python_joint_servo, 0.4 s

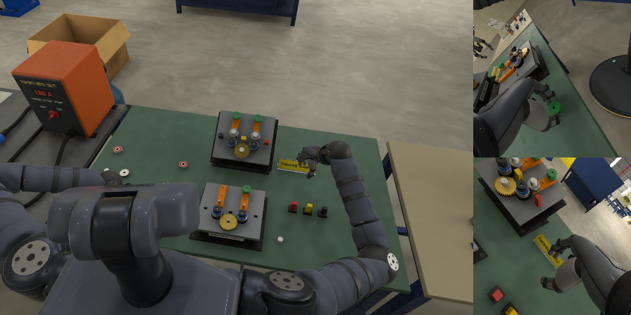R joints 48 50 -35 90 62 -72 3, 620 -323 133, 0 0 -100, 94 34 0, 48, tips 15 15 124, 24 78 126, 6 78 125, -10 40 65, -21 39 59. L joints 94 64 -125 122 105 -33 -50, 362 176 31, 0 0 -100, 1 100 0, 23, tips 15 -26 124, 24 -65 126, 6 -64 125, -10 -40 62, -21 -39 56. Torso joints 721. Base. Camera -96 -145 938, 67 7 -74, 15 -99 4
right.servo_j([0.845, 0.874, -0.609, 1.568, 1.074, -1.249, 0.046])
right.gripper.move(0.048)
right.move_thumb(0.015, 0.015, 0.124)
right.move_index(0.024, 0.078, 0.126)
right.move_middle(0.006, 0.078, 0.125)
right.move_ring(-0.010, 0.040, 0.065)
right.move_little(-0.021, 0.039, 0.059)
left.servo_j([1.641, 1.112, -2.175, 2.136, 1.828, -0.584, -0.873])
left.gripper.move(0.023)
left.move_thumb(0.015, -0.026, 0.124)
left.move_index(0.024, -0.065, 0.126)
left.move_middle(0.006, -0.064, 0.125)
left.move_ring(-0.010, -0.040, 0.062)
left.move_little(-0.021, -0.039, 0.056)
torso.move(0.721)
base.move(0.000, 0.000, 0.000)

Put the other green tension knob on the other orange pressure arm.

right.move_index(0.023, 0.079, 0.125)
left.servo_j([1.722, 0.971, -2.144, 2.132, 1.687, -0.534, -0.452])
left.gripper.move(0.008)
left.move_thumb(0.017, -0.041, 0.120)
left.move_index(0.023, -0.056, 0.123)
left.move_middle(0.006, -0.057, 0.122)
left.move_ring(-0.010, -0.040, 0.058)
left.move_little(-0.021, -0.040, 0.052)
